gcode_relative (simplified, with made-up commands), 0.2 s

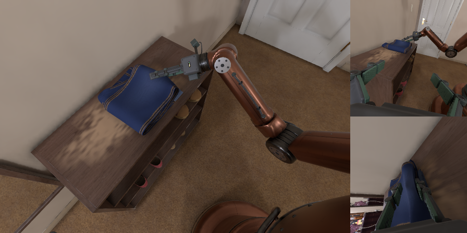R 733 -325 677, 76 46 -45, 1 -71 -71, 44. L 522 203 733, 25 -93 -27, -97 -22 -11, 138. Camera 402 17 1232, 27 -37 -89, -81 -59 0

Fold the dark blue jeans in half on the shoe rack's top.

T1 G91 G1 X-2.6 Y-5.4 Z3.5
